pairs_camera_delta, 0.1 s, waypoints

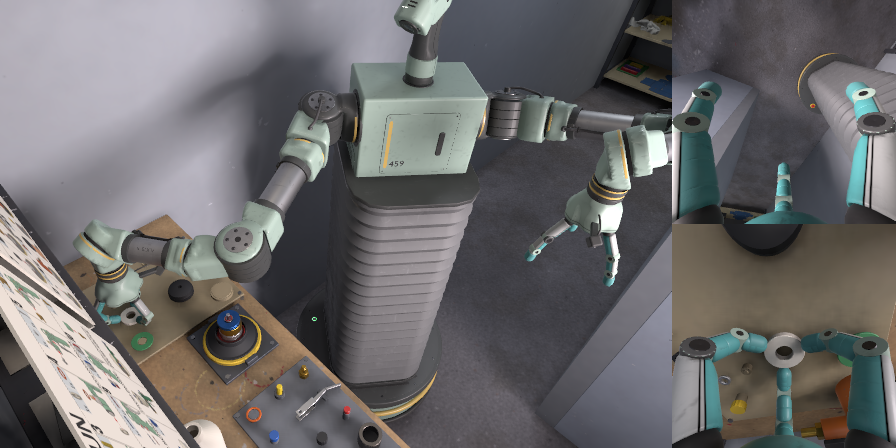R -462 207 1084, -5 72 69, 1 69 -72, 42, tips 0 -29 133, 25 14 133, -25 14 133. L 457 55 939, -5 72 70, -99 5 -13, 142, tips 0 82 147, 71 -41 147, -71 -41 147. Base. Camera 929, 5 -72 -69

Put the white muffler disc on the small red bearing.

R: position x=+0 y=+0 z=+0 grip=-6 thumb thumb_x=+0 thumb_y=-1 thumb_z=+0 index index_x=-6 index_y=-3 index_z=-3 middle middle_x=+6 middle_y=-4 middle_z=-3 | L: position x=+0 y=+0 z=+0 rotation rx=-0.1 ry=+0.0 rz=+0.0 | base forward=+0 left=-1 turn_left=+0.0
